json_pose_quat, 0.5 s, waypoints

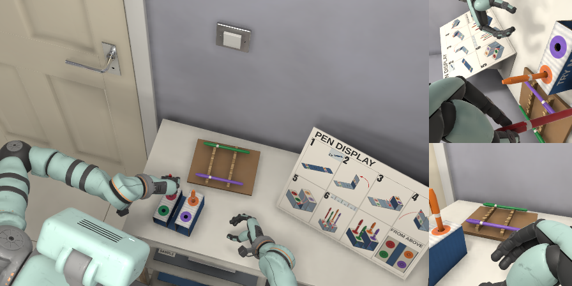R 427 -179 89, -9 70 -71, 99 13 0, 27, tips 12 19 105, 18 59 105, 3 59 105. L 466 24 171, 68 15 -72, -22 98 0, 1, tips 13 -29 105, 13 -47 106, 6 -38 56. Base. Camera -126 -296 1678, 44 15 -89, 38 -92 3
{"right": {"position": [0.427, -0.179, 0.089], "rotation": [0.287, -0.609, -0.695, -0.253], "gripper": 0.027, "thumb": [0.012, 0.019, 0.105], "index": [0.018, 0.059, 0.105], "middle": [0.003, 0.059, 0.105]}, "left": {"position": [0.466, 0.024, 0.171], "rotation": [0.374, -0.103, 0.921, 0.039], "gripper": 0.001, "thumb": [0.013, -0.029, 0.105], "index": [0.013, -0.047, 0.106], "middle": [0.006, -0.038, 0.056]}, "base": [0.000, 0.000, 0.000]}

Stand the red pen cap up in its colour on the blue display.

{"right": {"thumb": [0.013, 0.019, 0.105], "index": [0.018, 0.059, 0.106]}, "left": {"position": [0.463, 0.024, 0.137], "rotation": [0.379, -0.107, 0.919, 0.037], "gripper": 0.000, "thumb": [0.014, -0.036, 0.103], "index": [0.015, -0.040, 0.104], "middle": [0.006, -0.038, 0.055]}}
